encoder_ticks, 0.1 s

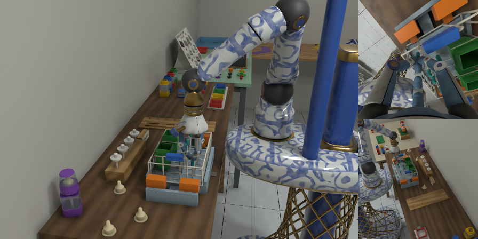R joints -101 30 -67 125 39 49 67, 312 257 136, 0 1 -100, 54 -84 -1, 1, tips 0 -9 147, 6 4 148, -8 4 147. Torso joints 584. Base. Camera 121 1182 686, 23 -88 -41, -97 -24 -1
894,2394,1283,3469,2487,2607,2813,1,0,-9,147,6,4,148,-8,4,147,584,0,0,2048

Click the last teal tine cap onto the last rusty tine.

900,2398,1291,3470,2493,2603,2809,0,0,-5,146,1,1,145,-2,2,146,584,0,0,2048
